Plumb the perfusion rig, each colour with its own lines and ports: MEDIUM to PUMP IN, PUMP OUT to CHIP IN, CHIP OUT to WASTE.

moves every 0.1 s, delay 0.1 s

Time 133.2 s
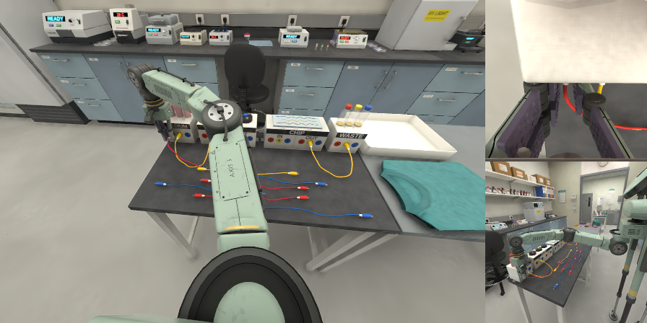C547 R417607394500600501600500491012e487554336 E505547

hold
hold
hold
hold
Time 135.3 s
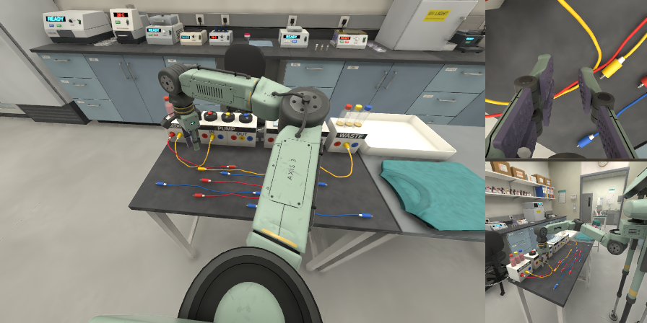C547 R452602372500600501558501419024e532544328 E505547

R535500485500519499500
R534500485500518500500
R534500486499519500500e532506482
R533500487499519500500e529510484
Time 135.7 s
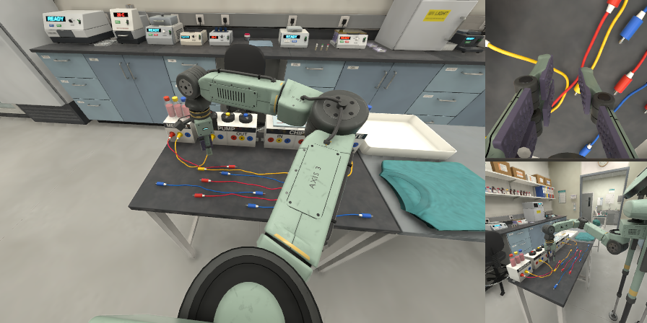C547 R467602366500600501534501406024e545542321 E505547

R528501489499518500500
R523500491500518499500
R515500493499515499500
R509500496499511500500
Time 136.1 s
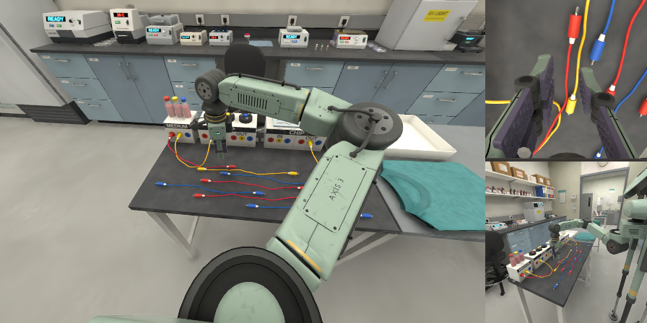C547 R479602361500600501508501400024e556544314 E505547

R505500498500506500500
hold
hold
hold
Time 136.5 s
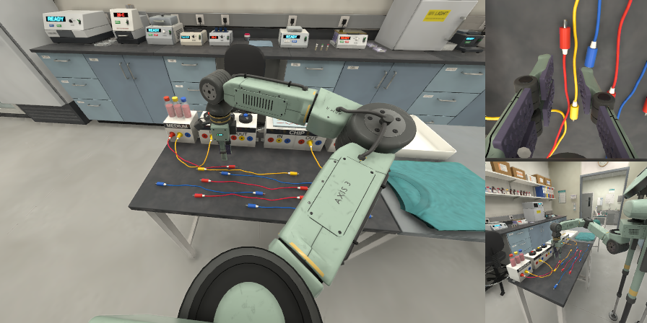C547 R481602360500600500497500400024e558544312 E505547

hold
R502506501500500500493
R504514501
R506525501
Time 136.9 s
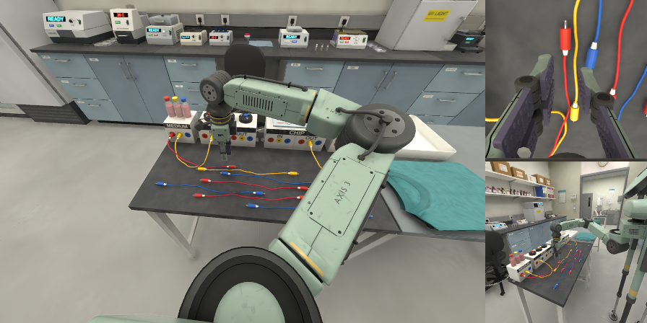C547 R482603361500600500497500400022e558544312 E505547

R506532501e506514500
R504531500e504512501
R502524500e502511502
R500513500500500500500e501505501
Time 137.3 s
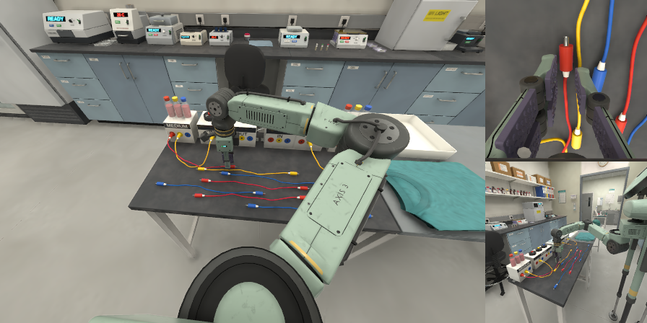C547 R484615361500600500498500400017e560549312 E505547

R500507500
hold
hold
R500500500500500500483
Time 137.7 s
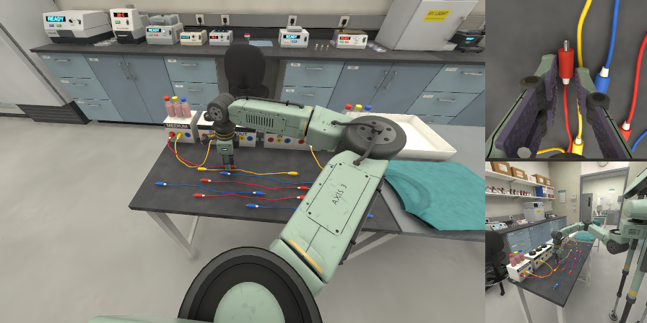C547 R484617361500600500498500400017e560551313 E505547

hold
hold
hold
hold
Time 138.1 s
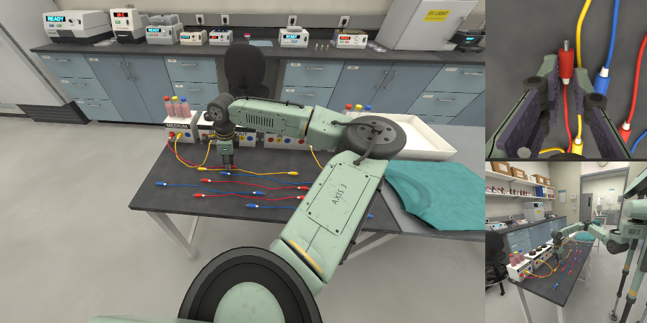C547 R484617361500600500497500400013e560551313 E505547

hold
hold
hold
hold
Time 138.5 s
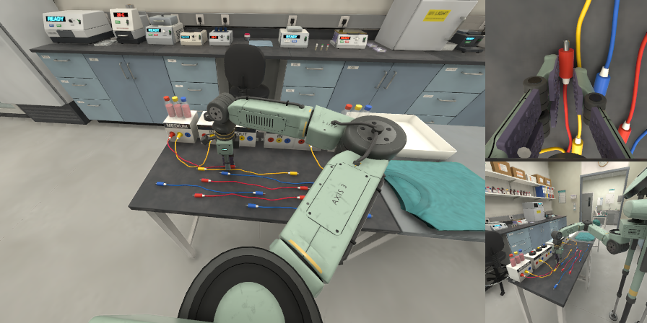C547 R484617361500600500498500400013e560551313 E505547

hold
R500494501500497500500
R499487501500492500500
R497478502500487500500
R493473504500483500500
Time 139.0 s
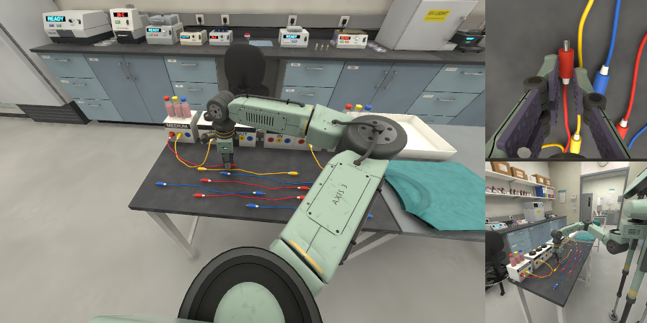C547 R484615361500600500502500400012e560550312 E505547

R489473508500481500500
R486478510500481500500
R484485511500480500500e484496512
R483491512500480500500e483498513
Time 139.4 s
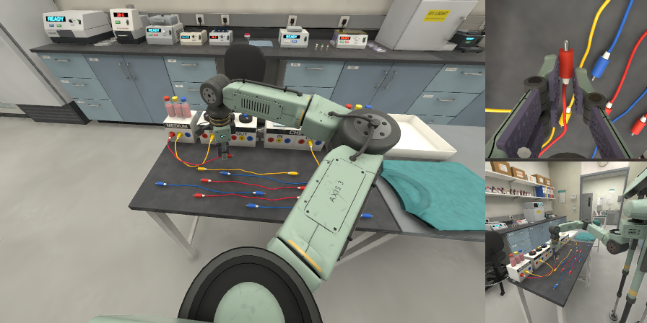C547 R480605364500600500528500404012e556548315 E505547

R483496512500481500500
R483499512500481500500
R483500512500481500500
R483500512500481500500
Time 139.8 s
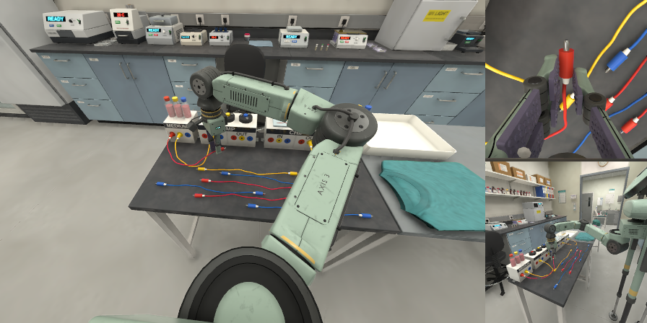C547 R473602369500600500554500416012e549549321 E505547

R483500512501481500500
R484501513501480500500
R484500513500480500500e482502510
R484500513500481500500e482501509
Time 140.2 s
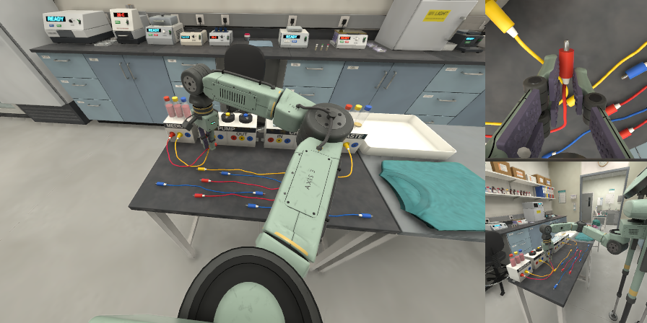C547 R466602374500600500575500434012e541551326 E505547

R484499514501481500500e482502509
R485500514501481500500e482504509
R485501515500481500500e482503508
R487503515500480500500
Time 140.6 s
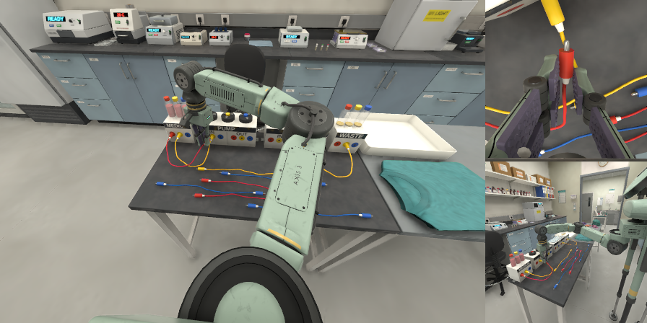C547 R459602379501600500590500457012e534552330 E505547

R490506513500481500500
R493511511500482501500
R496511509501486501500
R499509506501492500500
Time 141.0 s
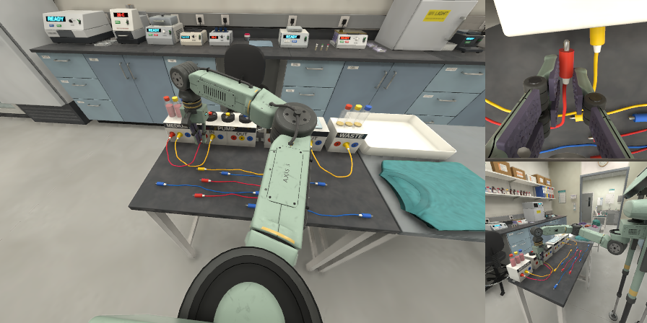C547 R455604385500600499599500483012e527555333 E505547

hold
R499501501500499500500
hold
R500500500
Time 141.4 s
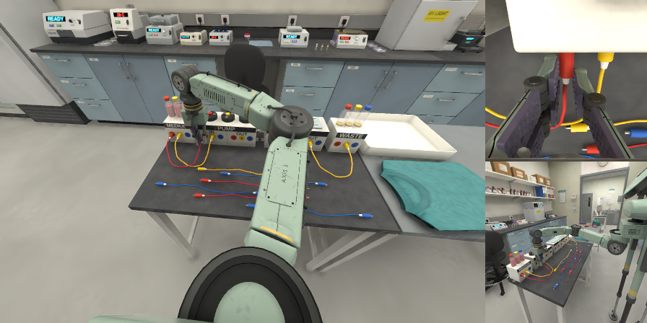C547 R454607386500600500600500490012e527556334 E505547

hold
R501500503
R500500507
R500500509
R501500509502500500500
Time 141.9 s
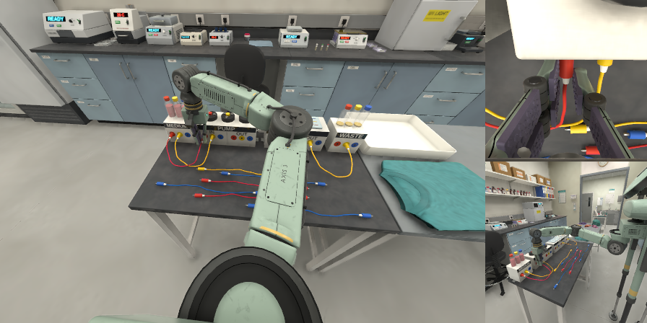C547 R454607388500600500600500491012e526557334 E505547

R502499510
R502500514504500500500
R501500515
R501500515504500500500
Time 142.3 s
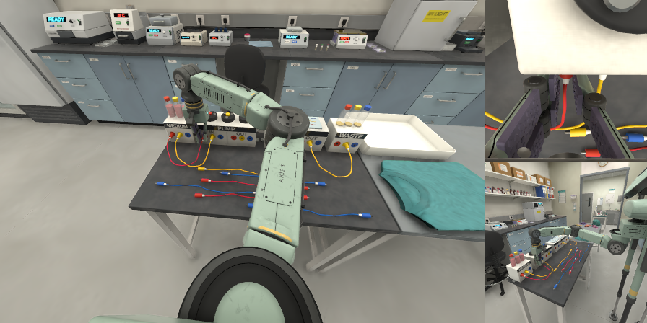C547 R455607390500600500600500491012e524557335 E505547

hold
hold
R500500507503501501500e503495498
R500500504502501501500
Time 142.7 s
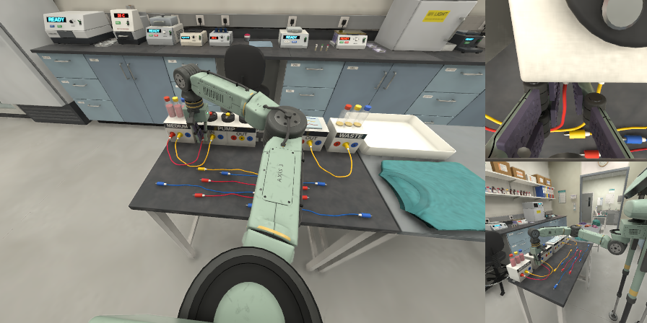C547 R455607391501600500600499491012e523557335 E505547

R500500501
R499500499501500500500
R499500498500500500500
hold
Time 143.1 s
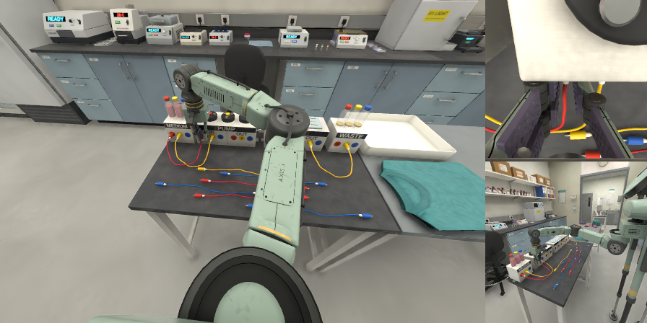C547 R455607390500600501600500491012e525556334 E505547

hold
R500500499499500500511
hold
hold
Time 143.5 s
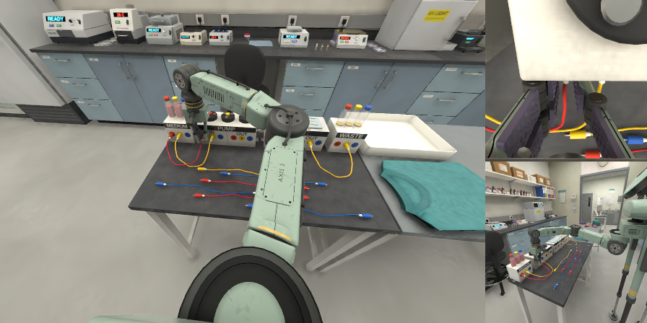C547 R455607390501600500600499491017e524556334 E505547

hold
hold
hold
R501495499500504500500
R503491497500509500500
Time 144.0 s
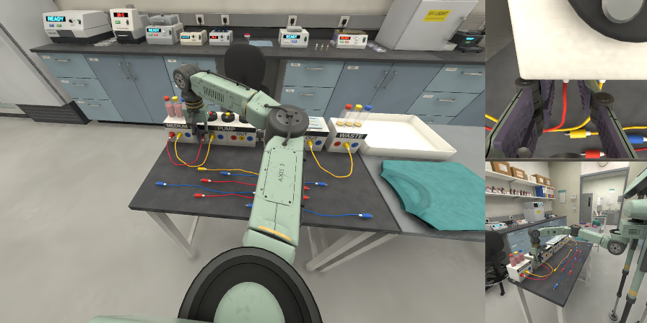C547 R455607390501600500600499490024e524556334 E505547

R510488491500514500500
R520489485500517500500
R533492480500519500500e538491483
R543496476500520501500e546492478
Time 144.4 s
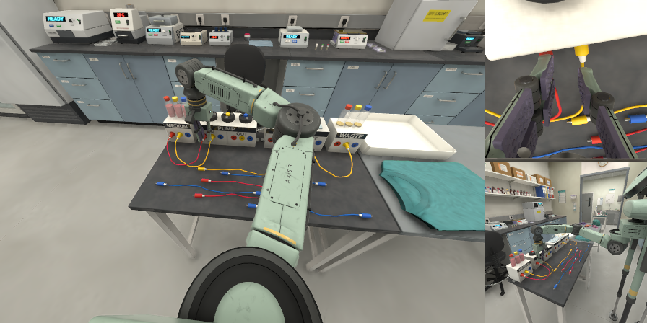C547 R460602386501600500595499470024e529554332 E505547

R549498475500520500500e548495474
R552500476499520500500e547498471
R552500477499519500500e544498469
R553500478499519500500e542497466
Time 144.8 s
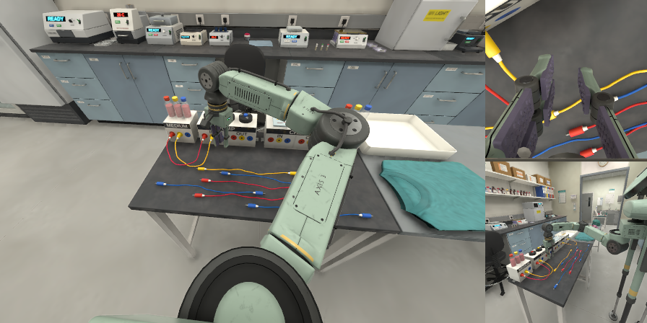C547 R481602376500600500583500444024e549552322 E505547

R553500479499519500500
R554501479499520500500
R554500480499519500500
R553500481500519500500e530498459
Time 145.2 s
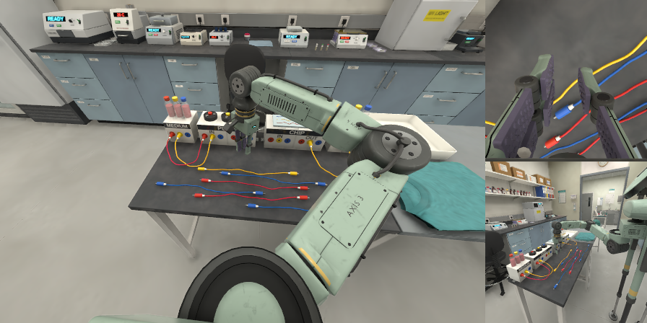C547 R503602367500600500564501423024e566552306 E505547

R554500481500519499500e527497458
R554500480499520499500e524497457
R552502481499519500500e521502459
R550505483499519500500e518503461
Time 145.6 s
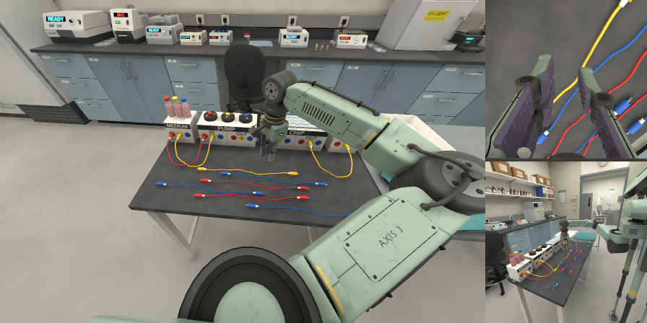C547 R525602359500600500540500409024e578551289 E505547

R544513485500520500500e514506467
R535520488500519500500e511509473
R525522491499516499500e507507482
R515516495499511499500
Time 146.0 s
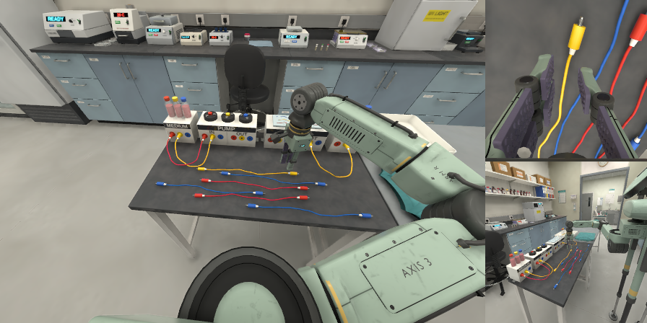C547 R542608353499600500514500401024e584554274 E505547

R507508498500506499500
hold
hold
R499500500
hold
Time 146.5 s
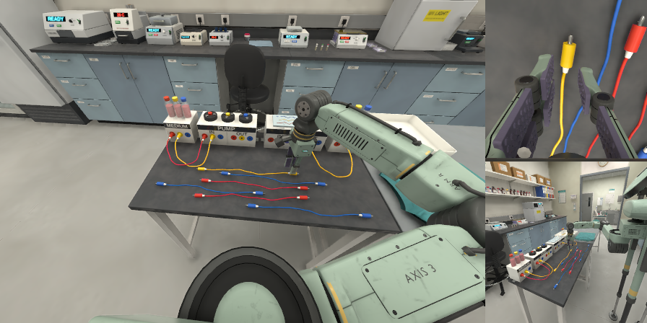C547 R545611352500600500506500400024e585555271 E505547

hold
hold
R499500500
hold
hold
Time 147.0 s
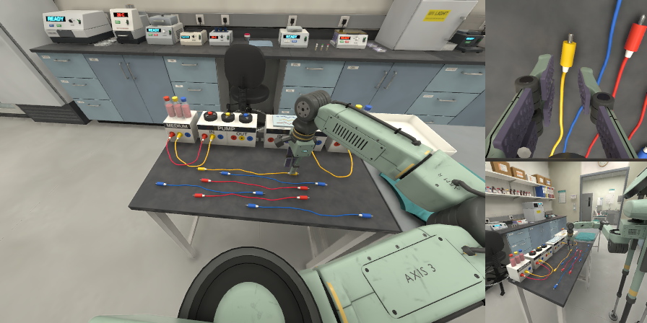C547 R544611352500600500507500400024e585555271 E505547

hold
R500507500500505500500
R500514500500509500500
R500516500500510501500
R501513500500509500500
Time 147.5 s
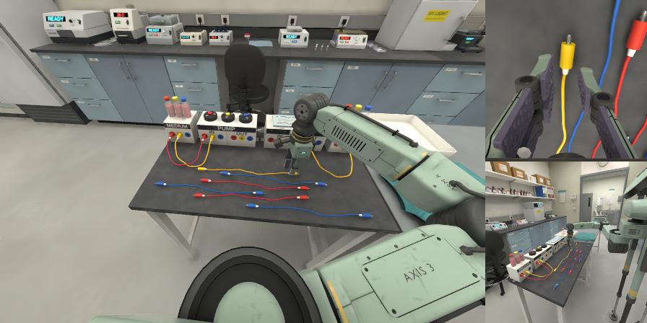C547 R544614352500600500500500400024e586556272 E505547

R501509500
R500505500500502500500
R500502500
hold
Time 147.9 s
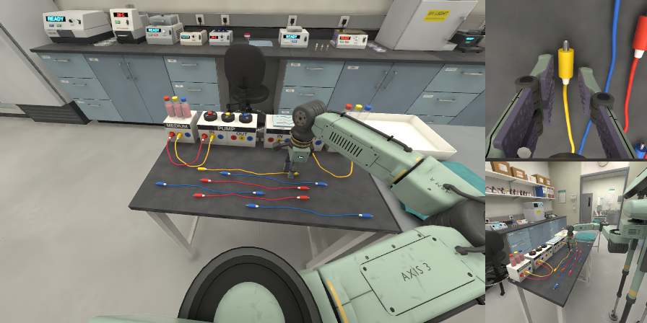C547 R545618352500600500492500400023e586558272 E505547

R500500500500500500476
hold
hold
hold
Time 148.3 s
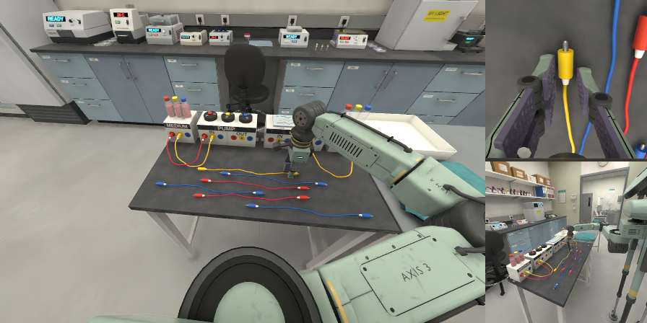C547 R545618352500600500492500400018e586558271 E505547

hold
hold
hold
hold
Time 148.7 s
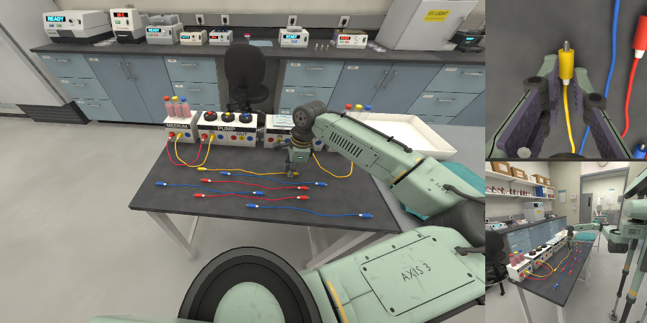C547 R545618352500600500492500400012e586558272 E505547

hold
hold
R500494500500496500500
R499487501500492500500
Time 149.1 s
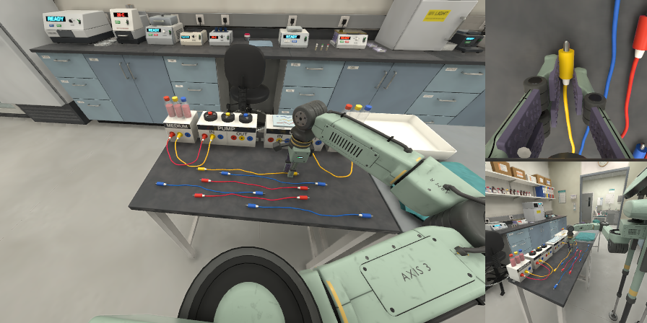C547 R545618352500600500492500400012e586558272 E505547

R499478503500486500500
R498473505500482500500e496488506
R497473509500480500500e495488509
R496477511500480500500
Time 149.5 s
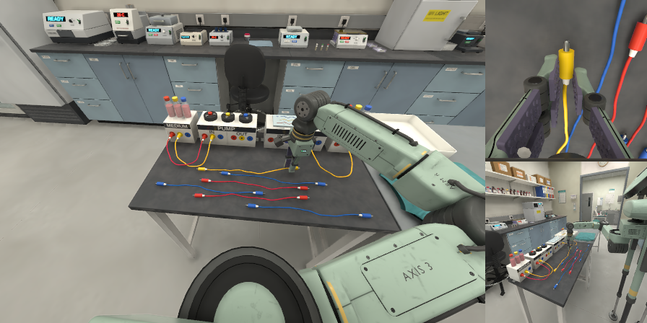C547 R544610353500600500510500400012e585555273 E505547

R495484513500480500500
R495490514500480500500
R495496514500480500500
R495499513500480500500
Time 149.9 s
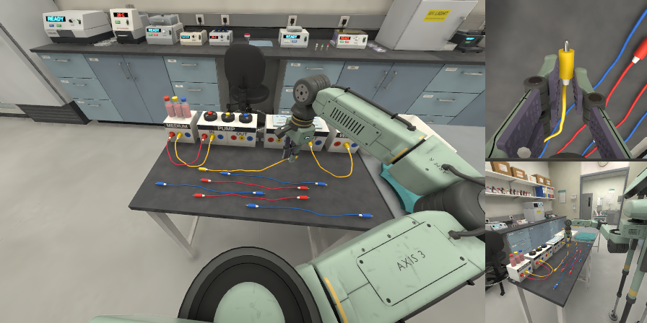C547 R542602358500600500538500408012e583554278 E505547

R495500514500480500500e495501513
R495500514500480500500
R495500514501480500500
R495500514501480500500
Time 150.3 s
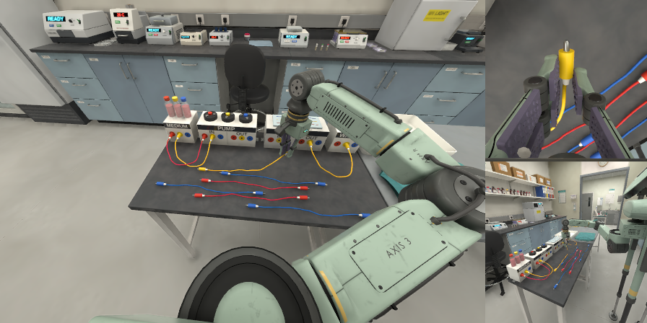C547 R540602364500600499563500422012e581555284 E505547

R496500513500481499500
R496500514500480499500
R496500514500480500500e493501514
R496500514501480500500e494500511
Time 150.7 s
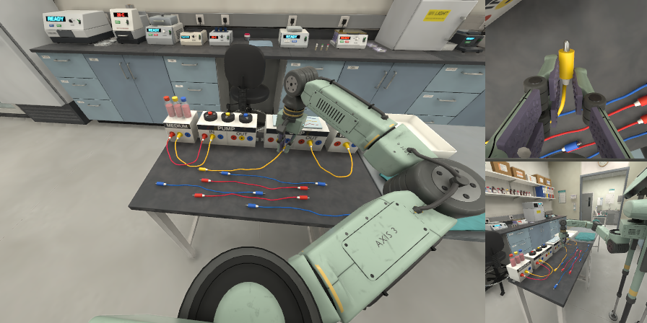C547 R538602369500600500582499443012e578557290 E505547

R497501514501480500500e494501511
R498503514500480500500
R499507512500480500500
R499511509500481500500
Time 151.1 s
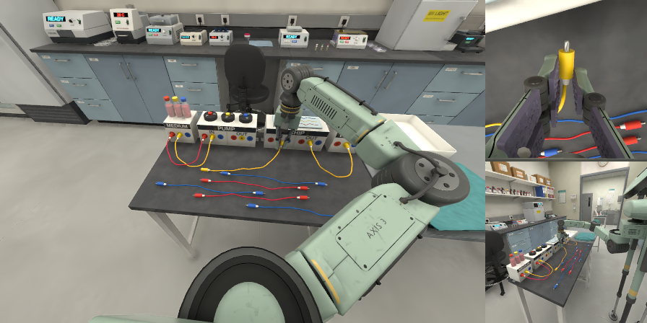C547 R537603375500600500595500469012e576557295 E505547

R500512506501486500500
R499509504501492500500
R500505502500496500500
hold
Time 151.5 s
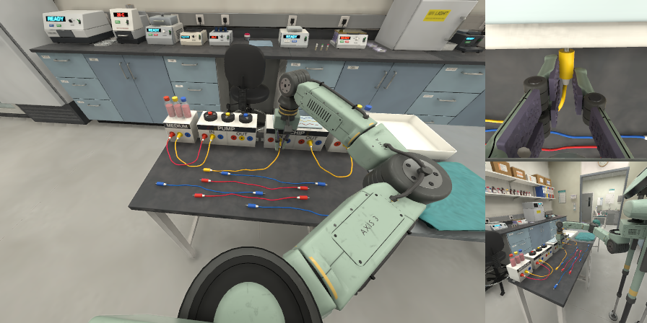C547 R537607378500600500599500489012e575561297 E505547

R500500500
hold
hold
R500500503500499500500
R501499507500498500500
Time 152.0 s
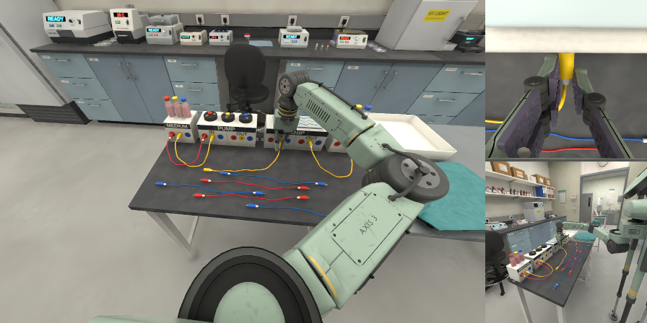C547 R537607378500600500600500491012e575561298 E505547

R502500509501498500500
R502500510
R501500510502500500500e497498504
R500500512503500499500e497496503
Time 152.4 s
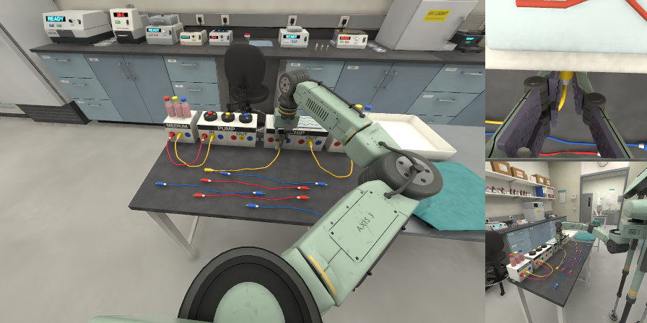C547 R537607381500600500600500493012e573561300 E505547

R501500513
R501500512503500500500
R501500511504500500500
hold
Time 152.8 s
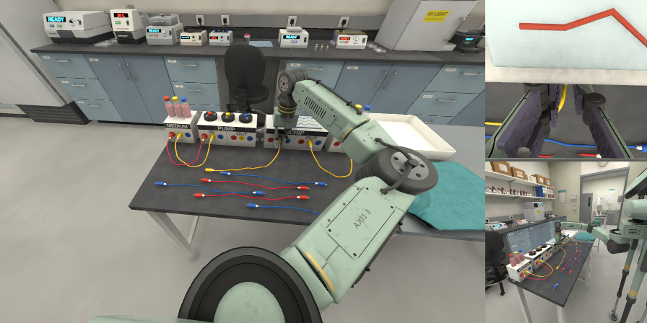C547 R538607383500600500600500493012e572561302 E505547

hold
R500500507503500500500
R500500504502500500500
R500500501501500500500
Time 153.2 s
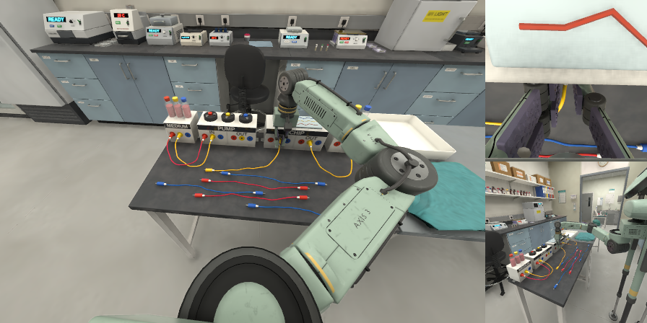C547 R537607383500600500600500493012e572561302 E505547

R499500498
hold
hold
R499500499499499501512
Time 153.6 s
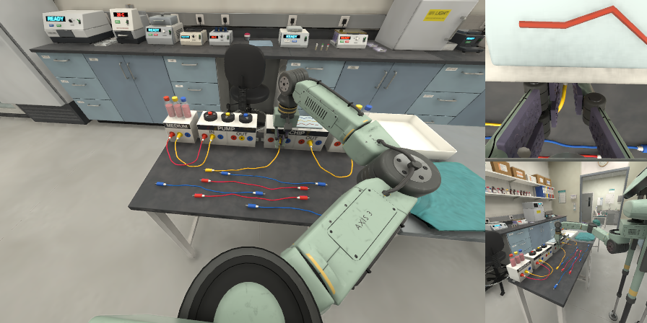C547 R537607382501600501600500493012e573561300 E505547

hold
hold
R500500499
hold
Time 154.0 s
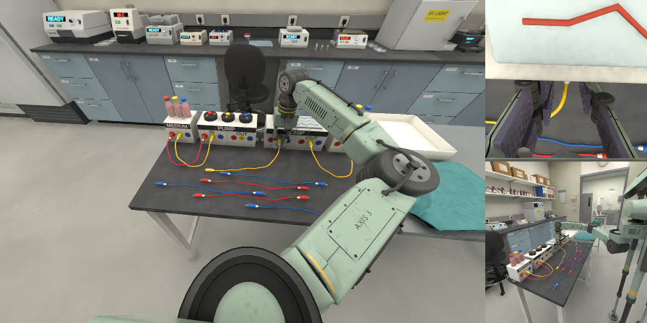C547 R537607382500600500600500493024e573561301 E505547

hold
hold
R500495499500496500500
R498490498500492500500
R492487494500486500500
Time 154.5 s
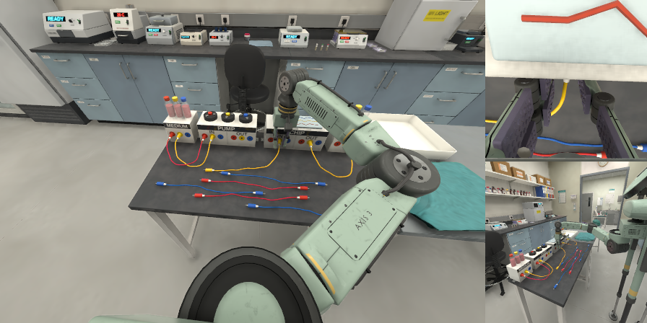C547 R537607382500600500600500495024e573561300 E505547

R484488489500482500500e500493498
R476492484500480499500
R469496482500480499500
R463499482500480500500
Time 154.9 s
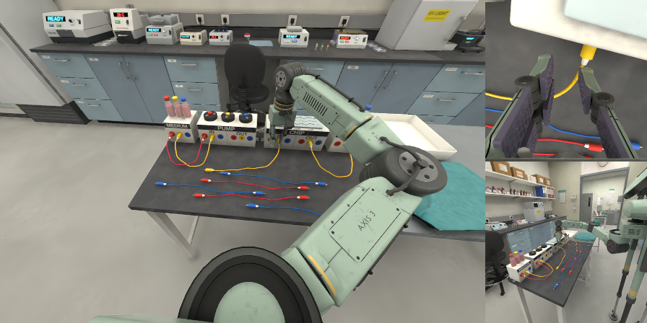C547 R531602378500600500598500519024e573558300 E505547

R459500483500480501500e495500507
R459500484499480501500e493498509
R458499484499480500500e491496511
R458500485500480500500e489488511
